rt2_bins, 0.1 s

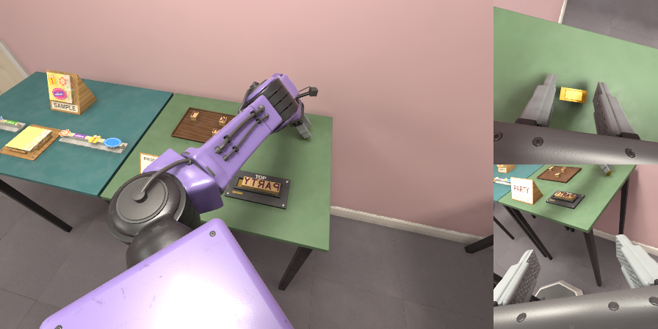R 335 -187 1110, 13 90 -43, 98 -17 -6, 94. L 645 469 881, 43 -43 -80, -70 -71 0, 47. Base. Head 56 52. Camera 92 62 1494, 35 51 -79, 83 -56 0

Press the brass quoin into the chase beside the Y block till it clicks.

0 128 128 128 128 128 128 0 128 128 126 128 128 128 128 128 128 128 128 128
